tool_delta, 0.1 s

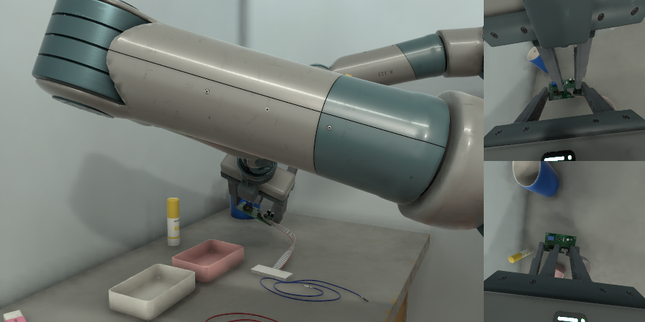R 55 240 922, -34 94 9, 87 35 -34, 27. L 33 256 923, 3 64 76, 87 35 -34, 84. Camera 329, 0 17 99, 100 0 0

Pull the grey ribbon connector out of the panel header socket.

R498502509501500500500 L500500500500500500491
